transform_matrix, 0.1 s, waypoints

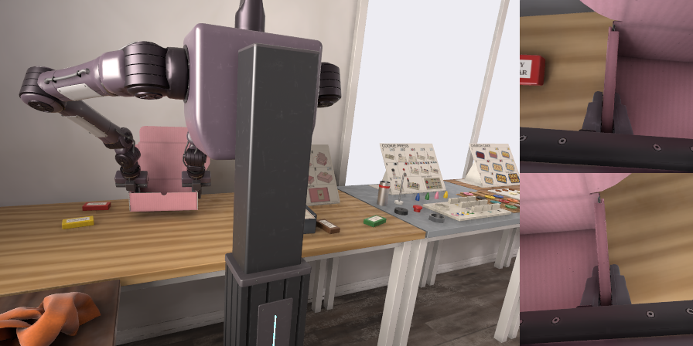R 537 33 866, 47 -12 -87, -19 -98 3, 9. L 584 268 865, 48 -8 -87, -19 -98 -1, 9. Base. Camera -650 268 1261, 89 -39 -23, -38 -92 6
right matrix: 0.862 -0.187 0.471 0.537 -0.149 -0.982 -0.116 0.033 0.484 0.029 -0.875 0.866; gripper: 0.009
left matrix: 0.857 -0.193 0.479 0.584 -0.174 -0.981 -0.083 0.268 0.486 -0.012 -0.874 0.865; gripper: 0.009
base: 0.000 0.000 0.000

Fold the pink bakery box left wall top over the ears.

right matrix: 0.859 -0.196 0.474 0.537 -0.153 -0.980 -0.127 0.029 0.489 0.037 -0.871 0.867; gripper: 0.007
left matrix: 0.858 -0.189 0.478 0.583 -0.179 -0.982 -0.065 0.267 0.481 -0.030 -0.876 0.866; gripper: 0.007
